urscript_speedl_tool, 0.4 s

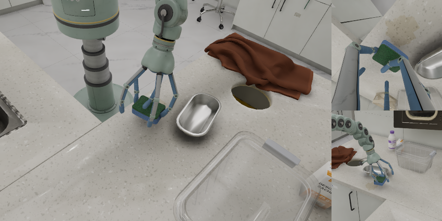R -10 538 479, -17 93 -32, 69 -11 -71, 107, tips 0 -49 192, -18 6 170, 30 41 192, -47 64 192, -75 -24 192. Camera 1429, 7 75 66, 100 -9 0

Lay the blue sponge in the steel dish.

speedl(in_tool([0.050, 0.059, -0.051, -0.23, 0.09, -0.64]), a=5)
rq_move(127)
set_thumb([0.000, 0.000, 0.000])
set_index([0.000, 0.000, 0.000])
set_middle([0.000, 0.000, 0.000])
set_ring([0.000, 0.000, 0.000])
set_little([0.000, 0.000, 0.000])
